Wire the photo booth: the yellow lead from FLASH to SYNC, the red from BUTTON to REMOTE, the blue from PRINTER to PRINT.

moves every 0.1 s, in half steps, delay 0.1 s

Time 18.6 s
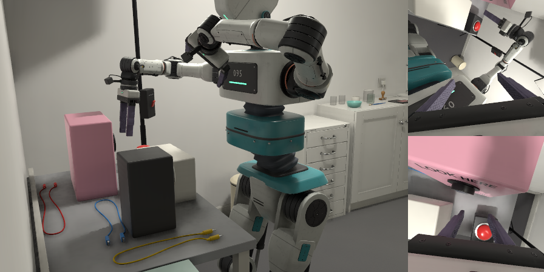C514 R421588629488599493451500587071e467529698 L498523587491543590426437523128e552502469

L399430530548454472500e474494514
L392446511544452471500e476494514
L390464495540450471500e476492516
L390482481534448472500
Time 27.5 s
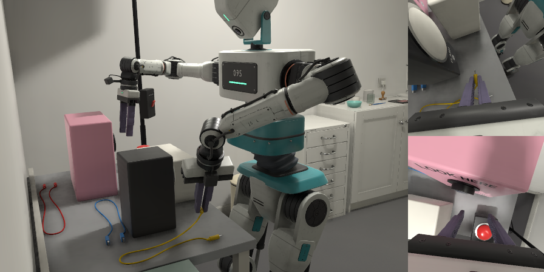C514 R421588629488599493451501587071e467530698 L494616508483590540595504531010e570524459

L496500503502442498500
L496500503502442500500e524508498
L494500503502442500500
L494500503502440498500
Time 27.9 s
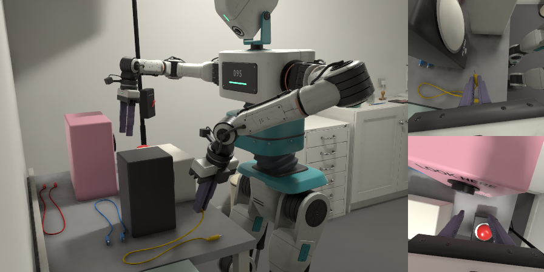C514 R421588629488599493451501587071e467530698 L493616508468590529572503569010e576526458

L494504503502440498500
L493504505502442500500
L495504505502442500500
L495506505502440500500
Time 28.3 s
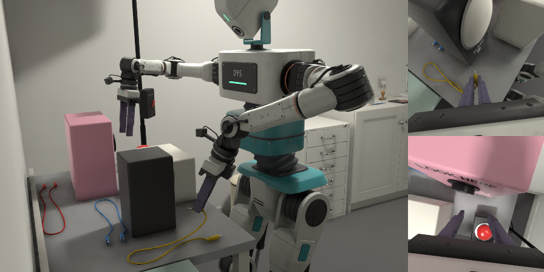C514 R421588629488599493451501587071e467530698 L491617509459590514535502594010e575528458

L493508507502440500500
L491508509502442500500
L493508509500444502500
L495508509500450502500
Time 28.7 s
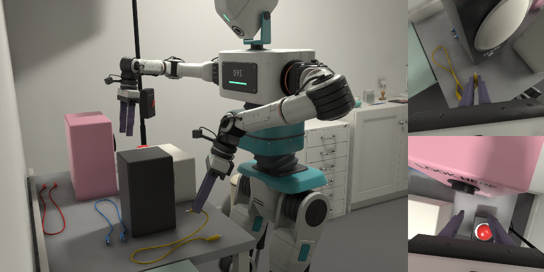C514 R421588629488599493451500587071e467530698 L490618511458591496491500600010e564533459

L495506509502462500500e448516516
L497504505502474500500e462506514
L498502502500484500500
L500502502500492500500
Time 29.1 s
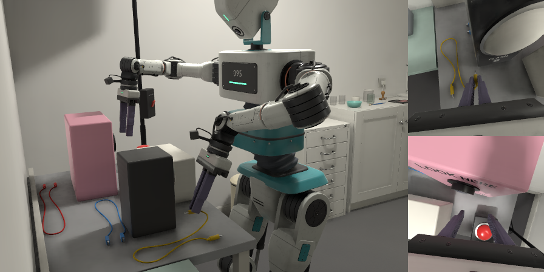C514 R421588629488599493451500587071e467530698 L489620513460590484462500592010e553537462

hold
hold
hold
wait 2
L494502511
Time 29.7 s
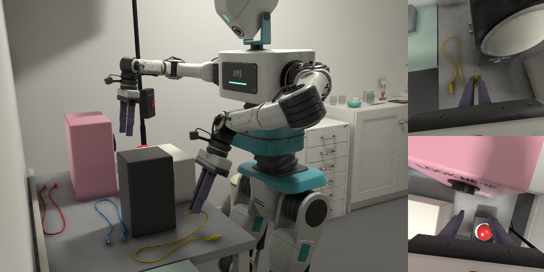C514 R421588629488599493451501587071e467530698 L489620513461590482459500591010e552538463

L486502526
L480504538
L476504542
L477504546
